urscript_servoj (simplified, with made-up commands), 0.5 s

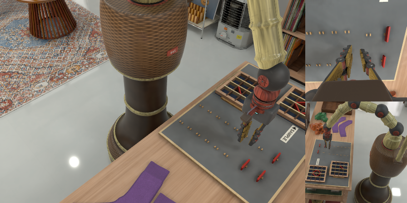R joints 6 50 23 77 0 30 -102, 673 -66 78, 0 0 -100, 100 10 0, 22. Torso joints 394. Base. Camera 918 -680 843, -55 44 -71, 63 78 0
servoj([0.1055, 0.8654, 0.4097, 1.3370, 0.0053, 0.5284, -1.7772])
rq_move(212)
set_torso([0.394])
set_base([0.000, 0.000, 0.0000])

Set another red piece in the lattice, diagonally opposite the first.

servoj([0.1684, 0.9976, 0.3438, 1.1695, -0.0117, 0.6213, -1.8256])
set_base([0.000, 0.000, 0.0001])
